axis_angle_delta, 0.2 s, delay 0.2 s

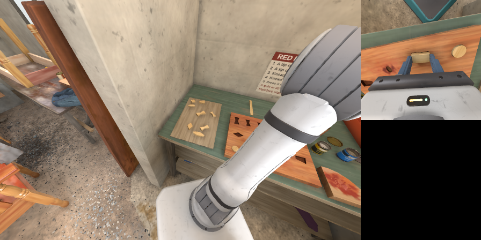R 212 -321 46, 0 1 -100, 64 77 1, 47. Base. Camera 2 134 627, 67 -14 -73, -21 -98 0

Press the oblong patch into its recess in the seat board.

position: 0.0 0.0 -0.7; gripper: 3.7
base: 0.0 0.0 0.0
